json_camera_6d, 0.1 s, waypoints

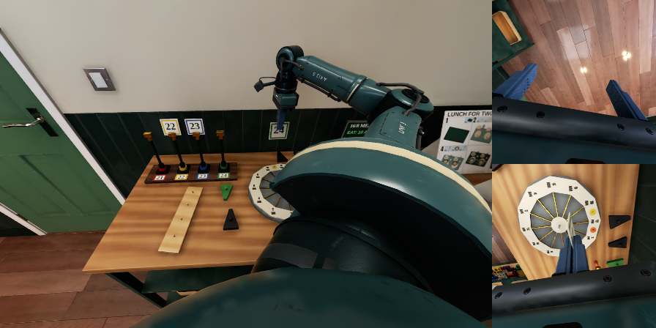R 122 -140 608, -1 77 64, -10 -64 76, 1. L -473 396 -29, -1 77 64, -50 55 -66, 110. Base. Head -53 40. Camera 570, 0 -77 -64
{"right": {"position": [0.122, -0.140, 0.608], "rotation": [-0.995, 0.053, -0.081, -0.096, -0.642, 0.761], "gripper": 0.001}, "left": {"position": [-0.473, 0.396, -0.029], "rotation": [0.864, 0.327, -0.382, -0.503, 0.553, -0.664], "gripper": 0.110}, "base": [0.000, 0.000, 0.000], "head": [-0.924, 0.699]}

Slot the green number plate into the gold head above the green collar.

{"right": {"position": [0.039, -0.160, 0.621], "rotation": [-0.995, 0.059, -0.085, -0.103, -0.644, 0.758], "gripper": 0.000}, "left": {"position": [-0.473, 0.396, -0.028], "rotation": [0.864, 0.324, -0.385, -0.504, 0.555, -0.662], "gripper": 0.110}, "base": [0.000, 0.000, 0.000], "head": [-0.917, 0.700]}
